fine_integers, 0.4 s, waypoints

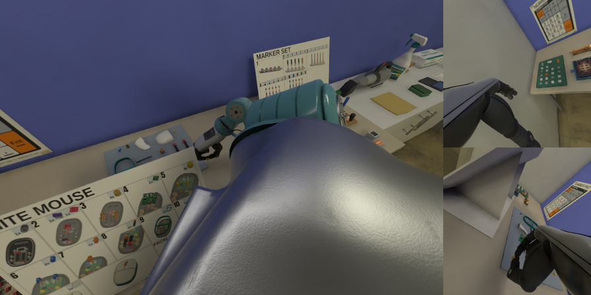R 262 -391 882, 3 1 -100, 84 55 3, 1, tips 17 34 106, 19 56 108, 6 45 63. L 399 459 1183, 0 0 -100, -100 0 0, 96, tips 15 12 123, 21 -106 124, 4 -106 125. Base. Head -69 51. Camera 82 -71 1397, 23 -59 -78, -93 -36 0
26198,-39148,88165,14791,27419,319,112,1743,3436,10611,1896,5610,10790,630,4487,6282,39931,45874,118309,22206,-22205,1,9600,1514,1199,12309,2121,-10566,12424,409,-10619,12530,0,0,0,-12028,8915

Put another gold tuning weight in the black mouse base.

12035,-41110,86297,12448,28618,539,0,1877,3861,10371,1969,5146,10554,630,4489,6273,39929,45888,118336,22215,-22204,-11,9600,1514,1199,12309,2121,-10566,12424,409,-10619,12530,-2,6,2,-12024,8913
